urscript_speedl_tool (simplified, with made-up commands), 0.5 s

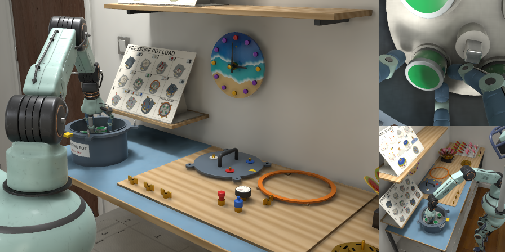R -377 561 1784, 0 97 22, -92 9 -39, 42, tips 0 -55 146, 14 8 148, -14 8 148. Base. Camera 658, 0 29 96, 100 0 0

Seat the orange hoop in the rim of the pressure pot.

speedl(in_tool([-0.006, -0.002, -0.026, 0.00, 0.00, 0.00]), a=5)
rq_move(177)
set_thumb([0.000, 0.000, 0.000])
set_index([0.000, 0.001, -0.004])
set_middle([0.000, 0.000, -0.004])
set_base([0.000, 0.000, 0.000])
